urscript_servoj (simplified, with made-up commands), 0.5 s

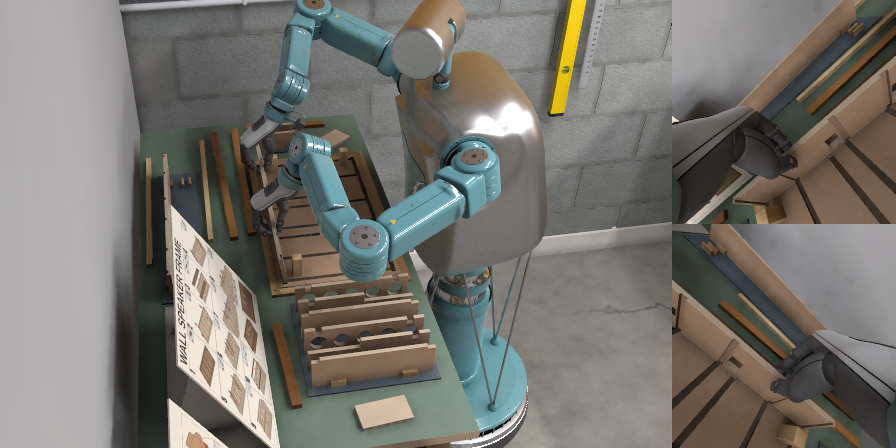R joints 123 40 -110 122 70 -73 85, 498 -144 76, -12 -1 -99, 99 0 -12, 3, tips 15 38 124, 21 55 126, 5 56 125. L joints 91 34 -74 119 56 -97 78, 498 99 72, -12 -2 -99, -99 0 11, 3, tips 15 -37 124, 22 -55 125, 4 -55 125. Torso joints 217. Base. Camera 631 1549 1197, -15 -78 -61, -98 18 1
right: servoj([2.1539, 0.7046, -1.9206, 2.1226, 1.2196, -1.2713, 1.4890])
right: rq_move(248)
right: set_thumb([0.015, 0.038, 0.124])
right: set_index([0.021, 0.055, 0.126])
right: set_middle([0.005, 0.056, 0.125])
left: servoj([1.5922, 0.5885, -1.2937, 2.0749, 0.9851, -1.6918, 1.3675])
left: rq_move(248)
left: set_thumb([0.015, -0.037, 0.124])
left: set_index([0.022, -0.055, 0.125])
left: set_middle([0.004, -0.055, 0.125])
set_torso([0.217])
set_base([0.000, 0.000, 0.0000])

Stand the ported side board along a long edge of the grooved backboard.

right: servoj([2.1437, 0.7143, -1.9365, 2.2288, 1.0553, -1.2975, 1.6166])
right: rq_move(255)
right: set_thumb([0.020, 0.073, 0.106])
right: set_index([0.019, 0.030, 0.113])
right: set_middle([0.004, 0.045, 0.119])
left: servoj([1.5711, 0.6256, -1.3213, 2.1882, 0.8597, -1.6929, 1.4375])
left: rq_move(255)
left: set_thumb([0.020, -0.071, 0.106])
left: set_index([0.019, -0.032, 0.113])
left: set_middle([0.005, -0.042, 0.118])
